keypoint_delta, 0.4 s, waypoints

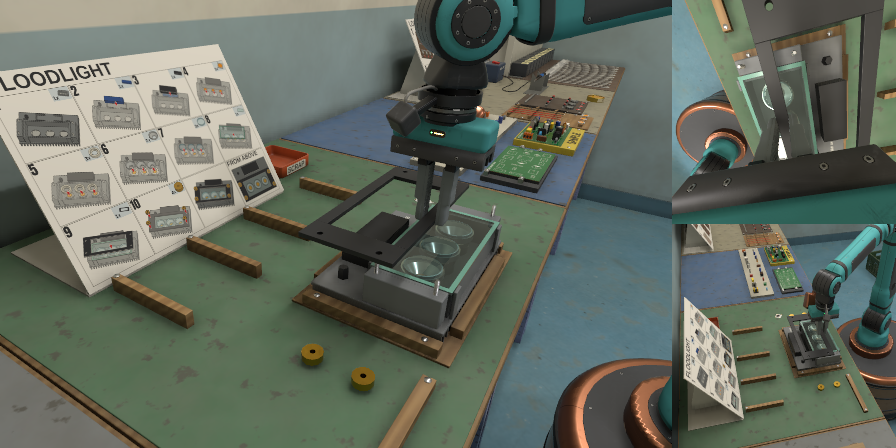R 130 257 528, 0 100 0, -86 0 52, 15. Camera 388, 2 47 88, 100 -4 0

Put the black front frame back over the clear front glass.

R566510503487499508513499492
